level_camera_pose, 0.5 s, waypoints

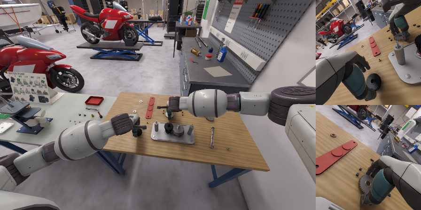R 95 651 565, 1 100 0, 10 0 100, 69, tips 21 12 153, 34 101 154, 9 103 155. L -147 619 401, 0 100 1, 6 1 -100, 73, tips 21 -11 153, 33 -105 154, 9 -105 154. Base. Camera 671, 0 70 72, 100 0 0
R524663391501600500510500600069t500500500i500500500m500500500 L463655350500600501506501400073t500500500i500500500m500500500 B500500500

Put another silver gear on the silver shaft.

R524663391501600501511499599044t501522497i499487499m500486498
